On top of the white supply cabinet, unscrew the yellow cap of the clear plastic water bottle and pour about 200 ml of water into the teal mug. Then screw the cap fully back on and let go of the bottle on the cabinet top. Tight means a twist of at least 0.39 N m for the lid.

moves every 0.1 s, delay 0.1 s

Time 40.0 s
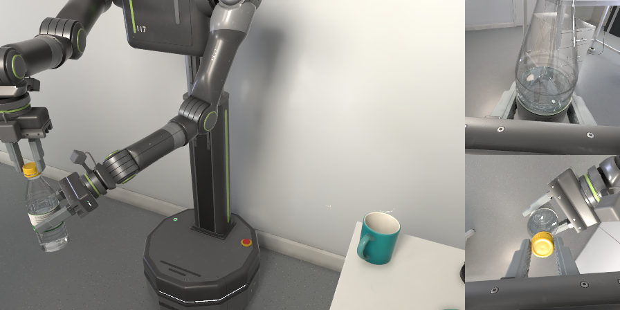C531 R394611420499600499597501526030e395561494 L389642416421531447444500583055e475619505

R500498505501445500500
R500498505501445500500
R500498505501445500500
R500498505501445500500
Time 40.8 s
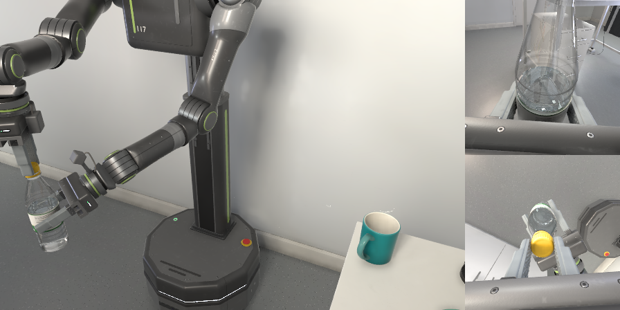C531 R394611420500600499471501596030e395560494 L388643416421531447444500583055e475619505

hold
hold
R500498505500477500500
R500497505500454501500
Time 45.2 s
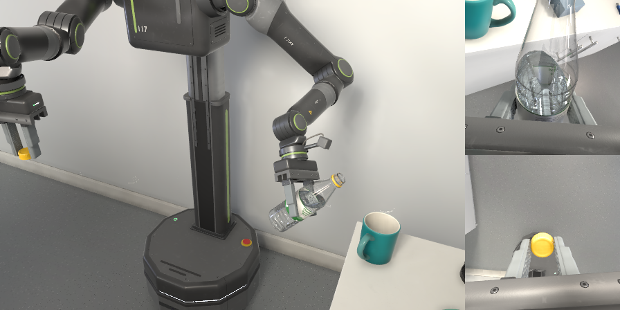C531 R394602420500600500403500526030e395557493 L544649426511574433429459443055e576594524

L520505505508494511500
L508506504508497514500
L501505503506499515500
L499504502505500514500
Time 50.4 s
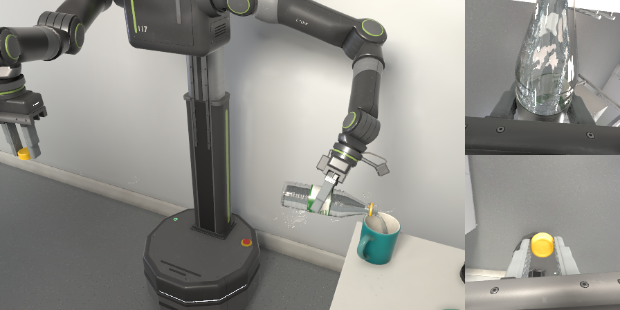C531 R394602420500600500403500526030e394557493 L546646427452578459472443423055e587569514

L499496502501500501500
hold
L500497501500500501500
L500496501
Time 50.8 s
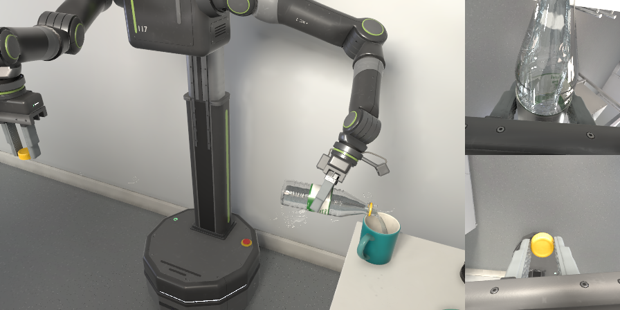C531 R394602420500600500403500526030e394557493 L546645427451577460473443422055e588569514

L500496502500500501500
L500497502500500501500
L500497502500500501500
hold
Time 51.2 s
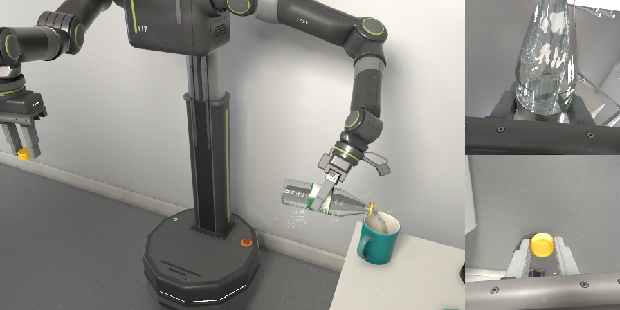C531 R394602420500600500403500526030e394557493 L546645427449577460474443422055e588568514

L500497502500500501500
hold
L500497501
L500497501501500501500
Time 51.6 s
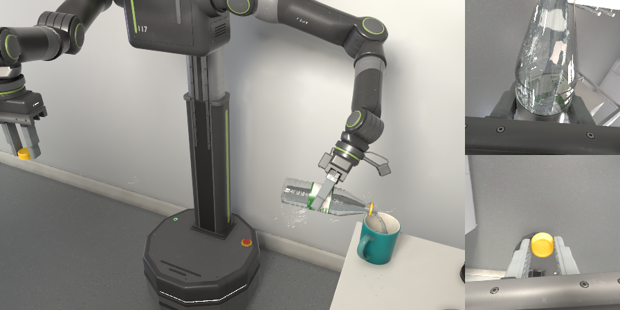C531 R394602420500600500403500526030e394557493 L546644427449576461475443422055e588568513

L499497502
L499497502
hold
hold
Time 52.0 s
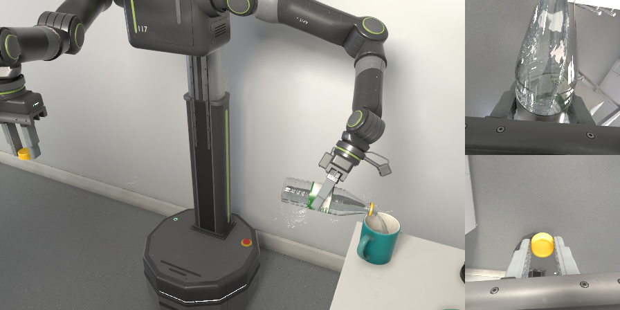C531 R394602420500600500403500526030e394557493 L546644427448576461475443422055e588568513

hold
hold
hold
hold
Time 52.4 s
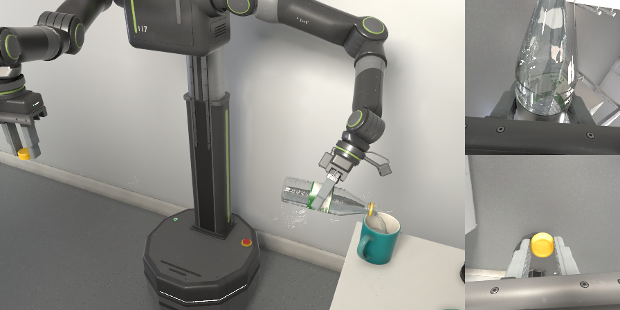C531 R394602420500600500403500526030e394557493 L546644427448576461475443422055e588568513

hold
hold
hold
hold
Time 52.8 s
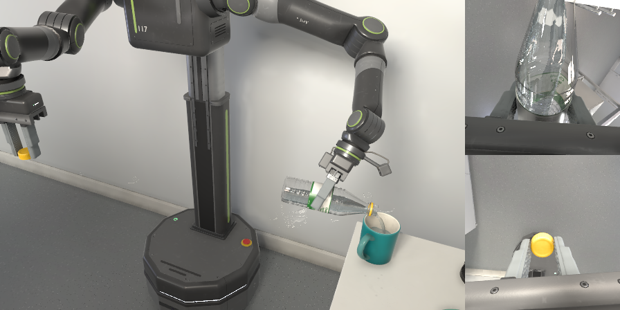C531 R394602420500600500403500526030e394557493 L546644427448576461475443422055e588568513

L500499502499500499500
L500503502498500496500
L500508502497500493500
L501511501496500489500
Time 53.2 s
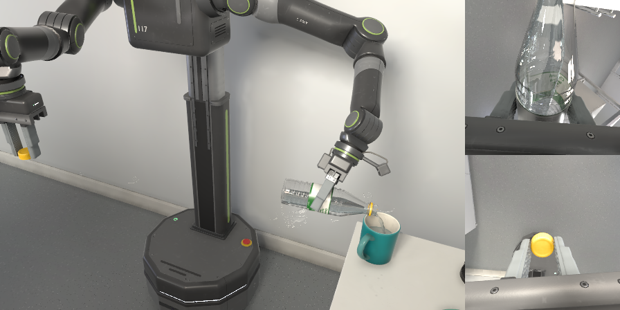C531 R394602420500600500403500526030e394557493 L546646428452578459472443423055e587569514

L502514501495500486500
L503515500495500486500
L504514500495500486500
L505510499494500485500
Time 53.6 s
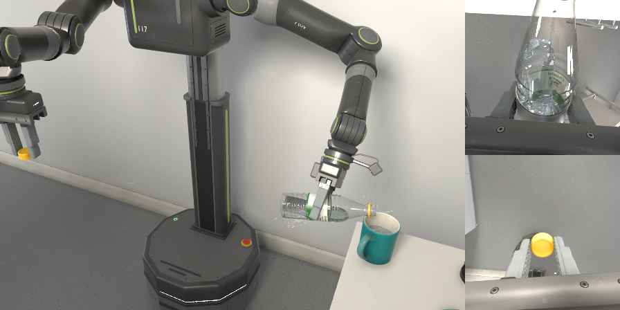C531 R394602420500600500403500526030e394557493 L548653427469583454460445427055e585577517

L506504499494500485500
L505497500495500485500
L503492501495500486500
L502493501497500492500
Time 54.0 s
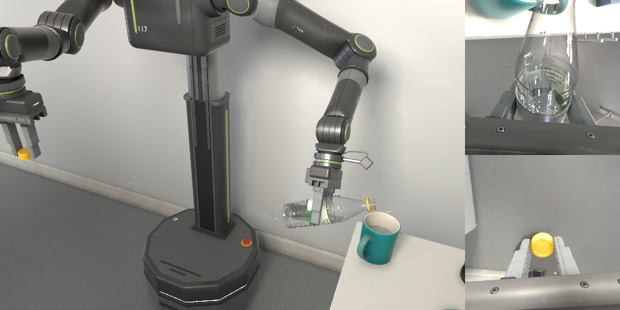C531 R394602420500600500403500526030e394557493 L550653426488584447448449432055e584580519

hold
hold
hold
hold
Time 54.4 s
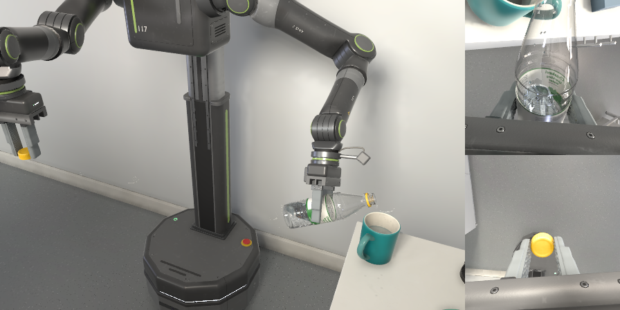C531 R394602420500600500403500526030e394557493 L550653426490584446447450432055e584580519

hold
hold
L499498502
hold
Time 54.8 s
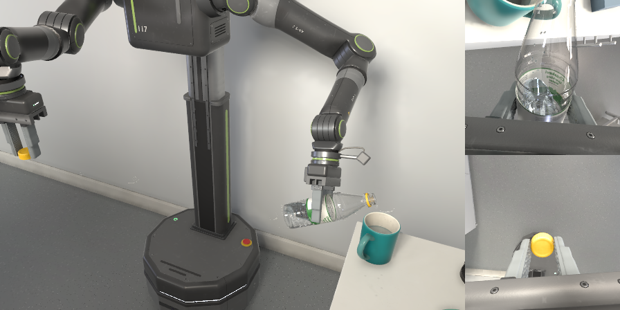C531 R394602420500600500403500526030e394557493 L550653426490584446447450432055e584580519

hold
hold
hold
hold
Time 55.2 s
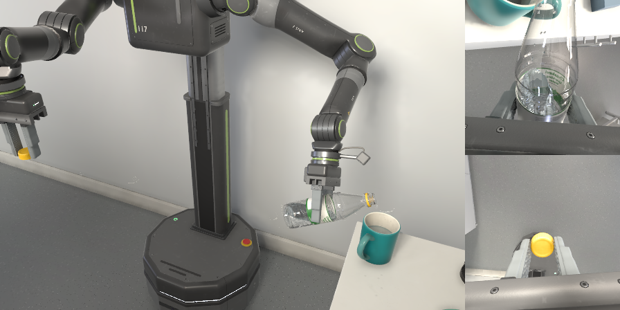C531 R394602420500600500403500526030e394557493 L550653426490584446447450432055e584580519

hold
hold
hold
hold
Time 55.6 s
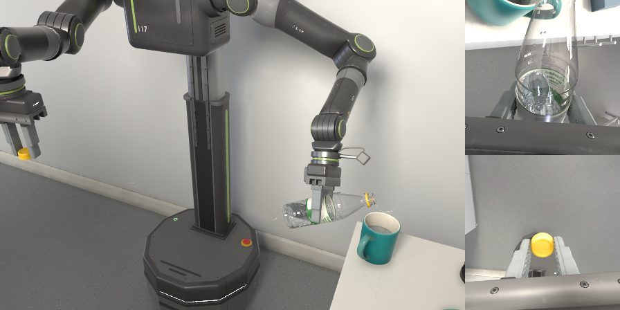C531 R394602420500600500403500526030e394557493 L550653426490584446447450432055e584580519

hold
hold
hold
hold
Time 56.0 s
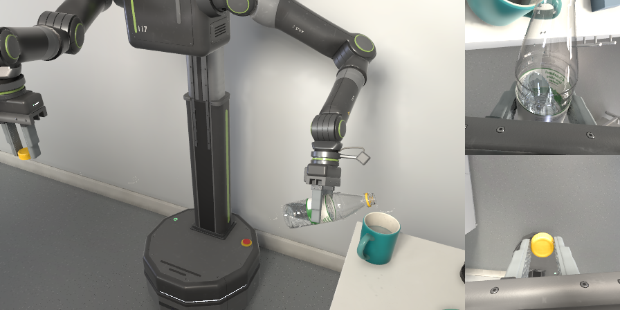C531 R394602420500600500403500526030e394557493 L550653426490584446447450432055e584580519

hold
L499497502499500497500
L500496502498500494500
L501495502497501491500
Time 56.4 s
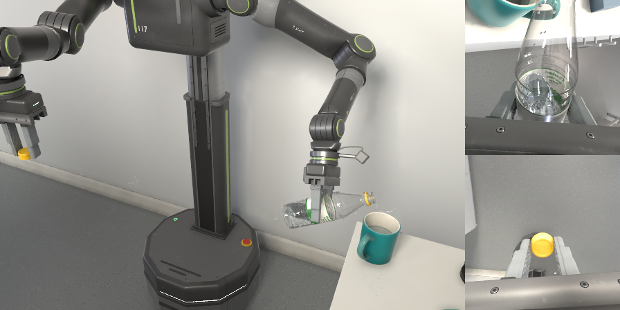C531 R394602420500600500403500526030e394557493 L550652426494583445444451433055e583581519

L500493501495501488500
L498491500493501486500
L493490499493502485500
L482491498492504487500
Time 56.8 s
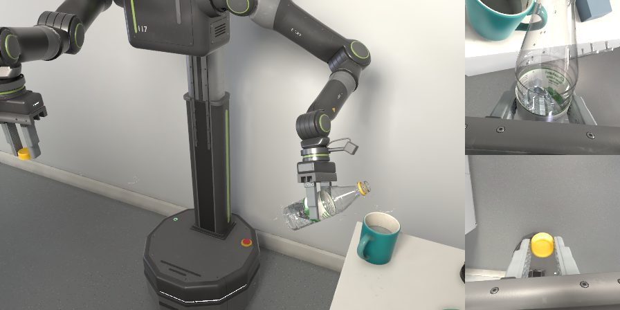C531 R394602420500600500403500526030e394557493 L549650426509578438433458438055e580587521

L470492497492508491500
L457494497492511494500
L447496497492514496500
L443496496493515497500
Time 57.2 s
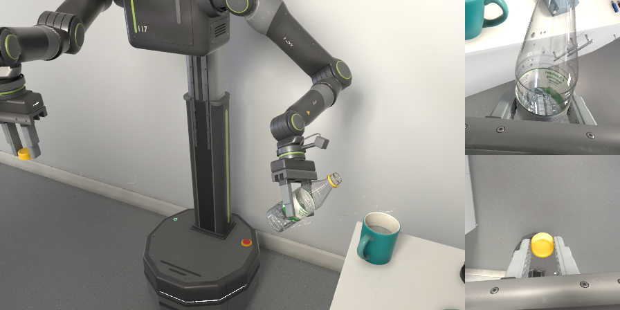C531 R394602420500600500403500526030e394557493 L531647424506568427420460455055e567604526

L443496496493515497500
L443496497492515497500
L443496497492516497500
L443496497493516497500
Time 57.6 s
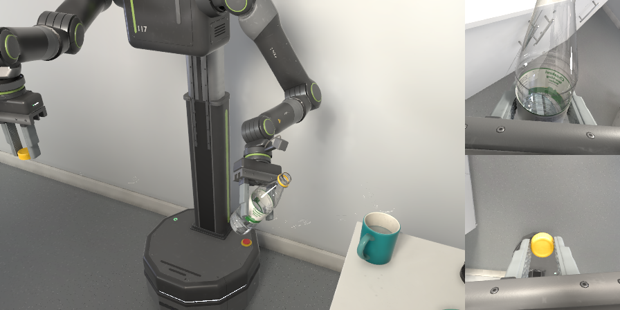C531 R394602420500600500403500526030e395557493 L506646421492560420410460480055e548618529

L443497497493515497500
L442497497492515497500
L442496498492516497500
L443496498493516497500
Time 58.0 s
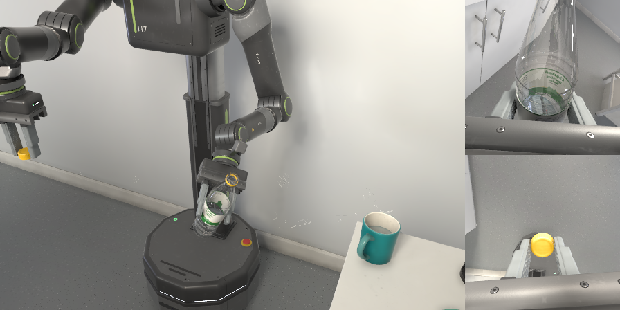C531 R394602420500600500403500526030e395557493 L480645420476551417407464506055e527626530

L444496498493515497500
L443497498493515496500
L443497499493516496500
L442496499492516497500
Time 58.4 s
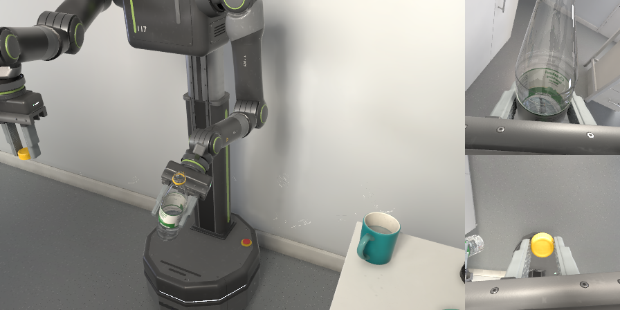C531 R394602420500600500403500526030e395557493 L455644418459544420409472531055e509629528

L443497499492516497500
L443497499493516497500
L443497499493515496500
L443497500493515496500
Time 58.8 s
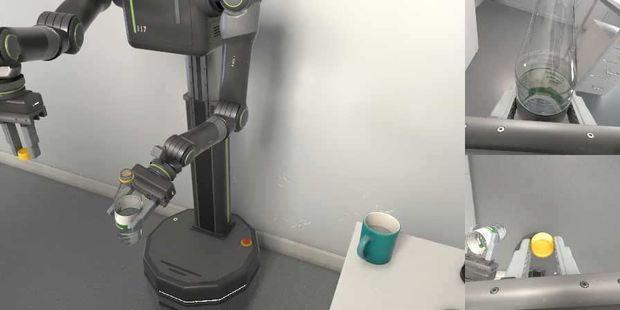C531 R394602420500600500403500526030e395557493 L430644417443537427418481554055e494627523

L443497500493516497500
R500500504 L444497500492516497500
R500501503 L445497500493515496500
R500503503 L449497501493514496500
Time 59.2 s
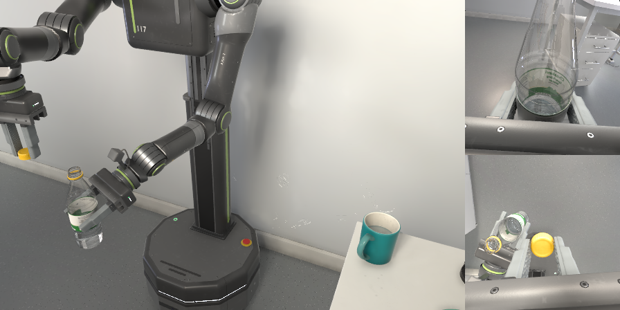C531 R394603420500600500403500526030e395557493 L404643416429533438432492573055e482623513

R500504503 L455497501494513497500
R500506503 L468498501496510498500
R500506503 L481498501497506499500
R500506503499499499500 L492499502
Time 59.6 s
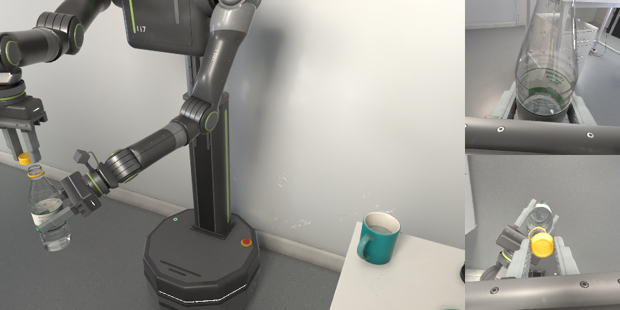C531 R394605419500600500403500526030e395557493 L389642416421531446444500583055e475619505

R500506504
R500503504500500500500
L501498501
hold
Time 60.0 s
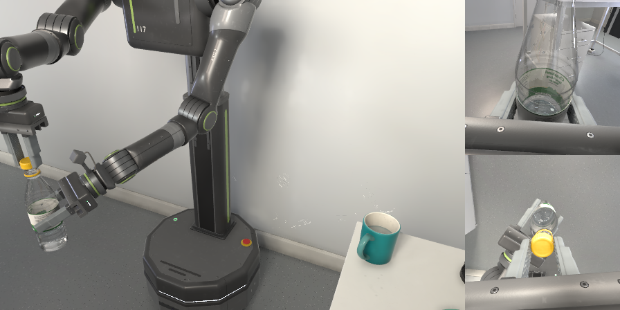C531 R394607419500600500403500525030e395558493 L388642416421531447444500583055e474619505

hold
hold
hold
R500501505499500501500
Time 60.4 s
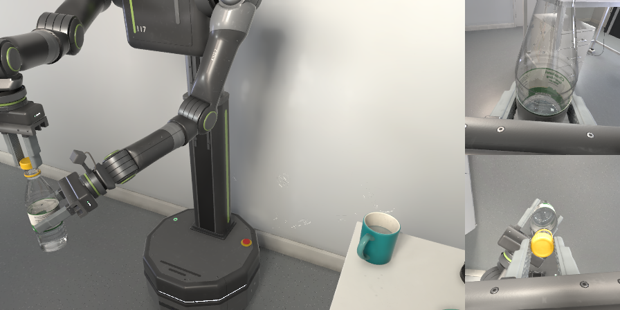C531 R394607419500600500403500525030e395558493 L388642416421531447444500583055e474619505

R500503506
R500504506500502500500
R500502504500505500500
R499501502500509500500
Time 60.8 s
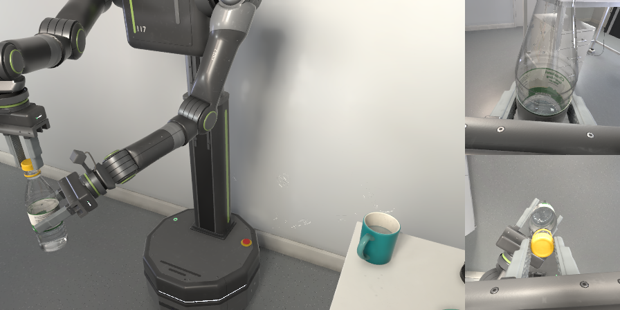C531 R394609420500600500404500529030e395561494 L388642416421531447444500583055e474619505

R499500502500512500500
R501499503499514500500
R502498504499514500500
R502499505500513500500 L500498502
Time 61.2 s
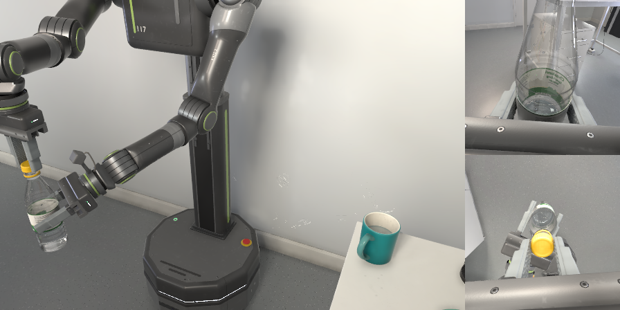C531 R394609420500600499412500547030e395561494 L388642416421531447444500583055e474619505

R501499506500513500500
R500499507500513500500
R498499506500514500500
R497499504500514500500
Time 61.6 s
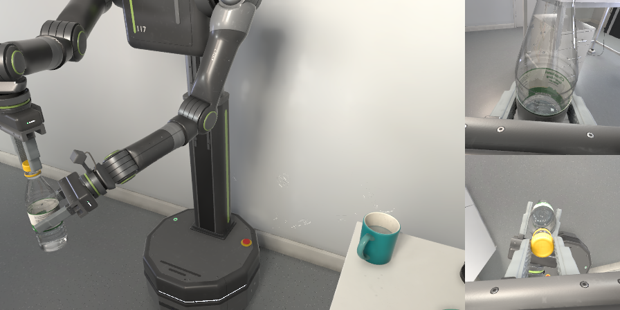C531 R394609421499600499424500565030e395563495 L388642416421530446444500583055e474619505

R497499502500513500500
R499499501500513500500
R501498501500513500500 L501498501500500500500
R502499503500509500500
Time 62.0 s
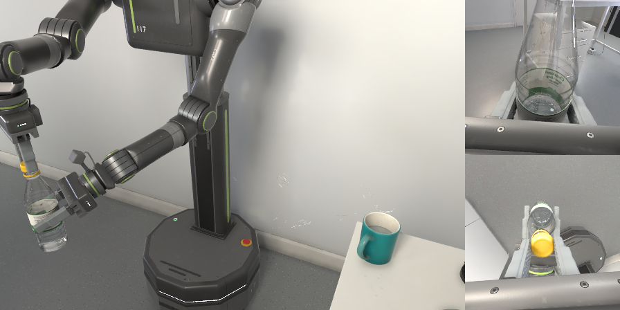C531 R393609420500600500438500579030e395560494 L388642416421531447444500583055e474619505

R502499505499504501500
L500499502
R500500504500500500500
hold
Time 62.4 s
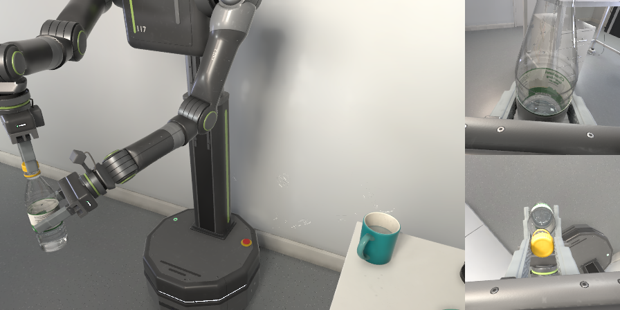C531 R394610420499600499442500581030e395562494 L388642416421531447444500583055e474619505

hold
hold
hold
R500501504
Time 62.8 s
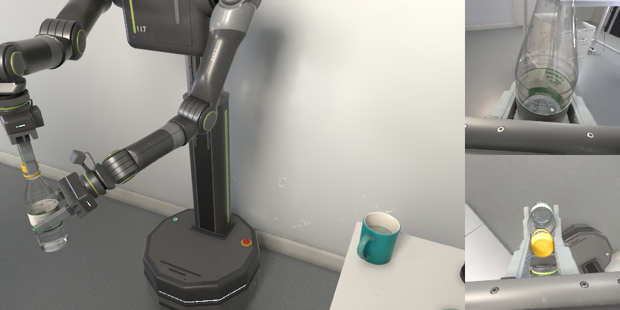C531 R394610420499600500441500581030e395561494 L388643416421531447444500583055e474619505

R500503504500504500500
R501502503500523500500
R500501504500544500500
R500500504500553500500
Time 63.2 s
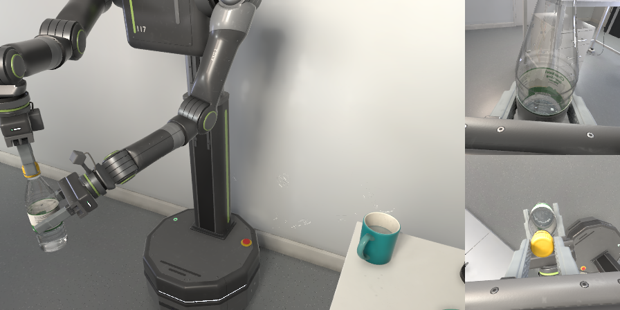C531 R394611420500600499473501596030e395561494 L388643416421531447444499583055e474619505

R500500505500554500500
R500499505500554500500
R500500505501554500500 L500497501499500500500
R500500505501554500500
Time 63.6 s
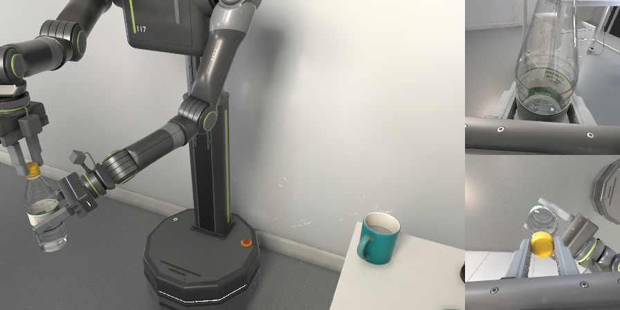C531 R394611420499600499552501585030e395561494 L388643416421531447444500583055e474619505

R500500505500554500500
R501500505500555500500
R501500505501554500500
R500500505500554499500
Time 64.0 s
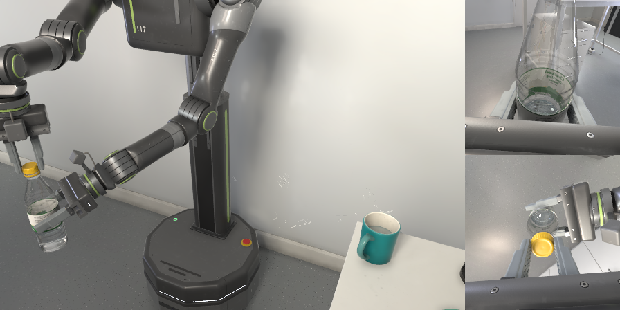C531 R394611420499600499598501519030e395561494 L388642416421531447444500583055e474619505

R500500505500555499500
R500500505500554499500 L500498502
R501500505500554500500
R501500505500555500500
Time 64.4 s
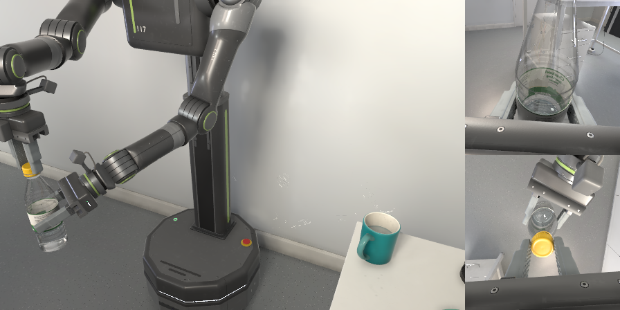C531 R394611420499600499580501440030e395562494 L388643416421531447444500583055e474619505

R501500504500554500500
R500500504500554499500
R500500504499554499500
R500500504499555500500
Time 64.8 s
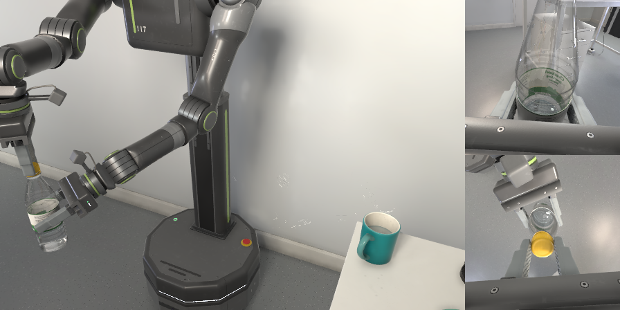C531 R394611420499600500510500400030e395561494 L388642416421531447444500583055e474619505

R501500504500554500500
R501500504500550500500
R501500504499546500500
R500500504499538500500
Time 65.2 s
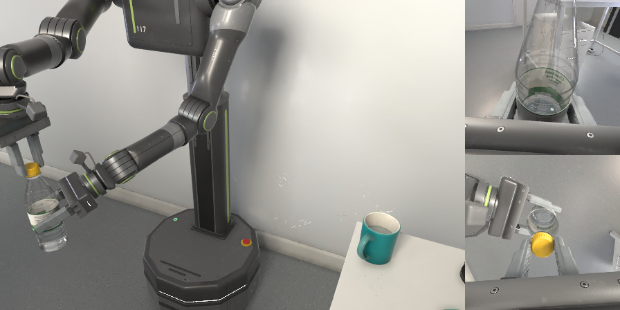C531 R394611420499600500438499421030e395561494 L388642416421531447444499583055e474619505

R500500504500531500500
R500500504500524500500
R500500504499517500500
R500500504500510500500
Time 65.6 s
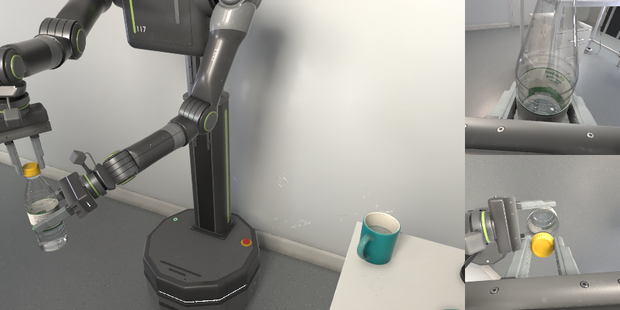C531 R394611420500600500415499447030e395562494 L388642416420531449446500584055e475619504

hold
R500500504500503501500
hold
hold
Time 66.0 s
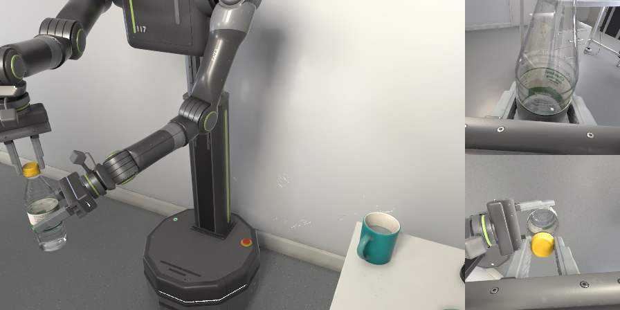C531 R394611420499600500414499449030e395561494 L388642416420530449446499584055e475619504

R500500504500502500528
hold
hold
R500500504
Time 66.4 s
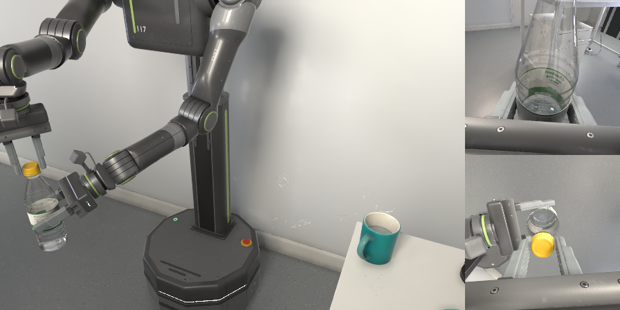C531 R394611420499600500414500449049e395561494 L388642416421531447444500583055e474619505

hold
R500498503499501500500
R500497503
R500491504
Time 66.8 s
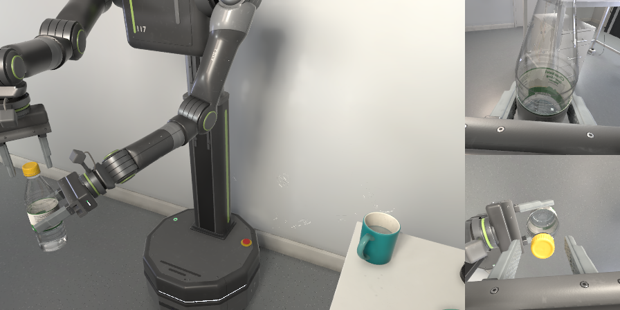C531 R394611420499600499413499450058e395562494 L388642416421531447444500583055e474619505

R500482504 L502499501
R501476504 L507499499500498500500
R501476504 L516499497500495500500
R501485504 L529499494500490500500
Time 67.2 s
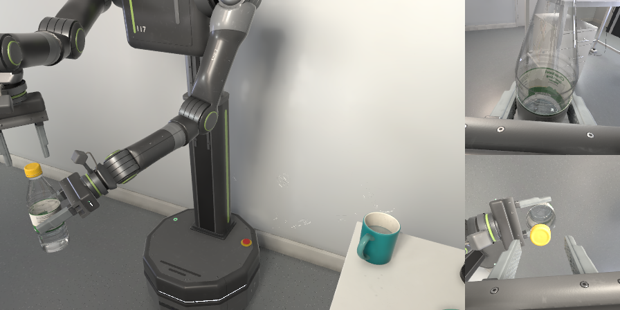C531 R394603420499600499413499451058e395560494 L391642415423531444441500581055e476620506

L540499491500486499500
R500499503 L547498489500484500500
L552498489500482500500
R500499503 L554498489500481500500
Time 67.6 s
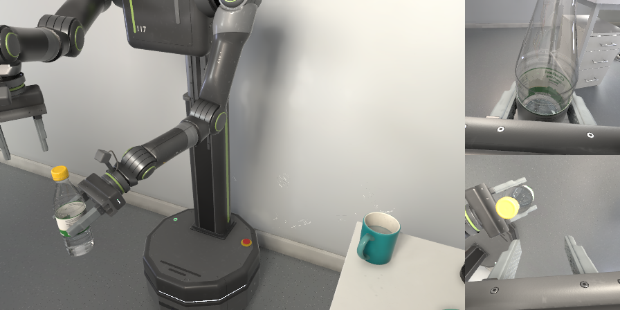C531 R394601420499600499413499451058e395559493 L412643410439532428424500565055e484624513

L554497488499481500500
L554497488499482500500
L555498489500481500500
L555498489500481500500
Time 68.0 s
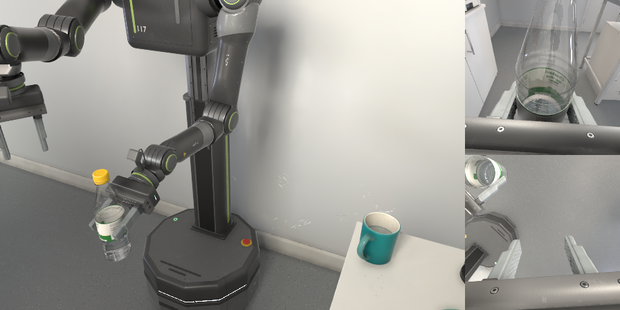C531 R394601420499600499413499451058e395559494 L436642404461532413409500541055e492626517

L556498489500481500500
L556497490499481500500
L556497490499481500500
L555498490500481500500
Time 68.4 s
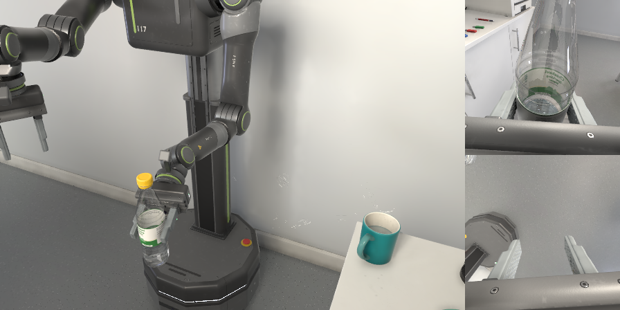C531 R394601420499600499413499451058e395559494 L461641399487531406401500514055e502627517

L555497491500481500500
L556497491500480500500
L556498491500480499500
L556498492500481499500
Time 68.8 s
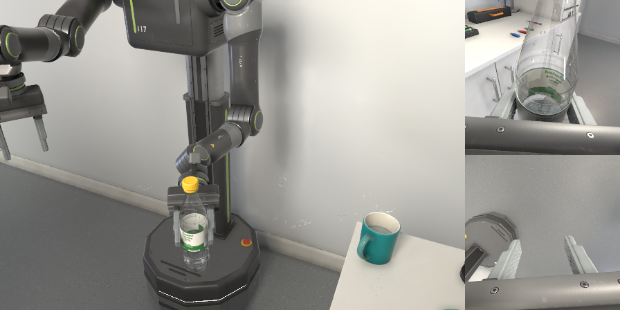C531 R394601420499600499413499451058e395559494 L485641395514531406401500485055e510627512

L556498492500481500500
L555497492500481500500
L554497492500481500500
L555498493500481500500
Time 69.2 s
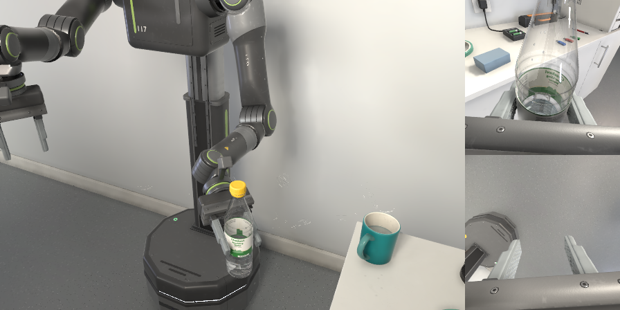C531 R394601420499600499413499451058e395559494 L510640390540531414409500458055e520624505

L555498494500481500500
L554497494500481500500
L554497494500481500500
L553497494500482499500
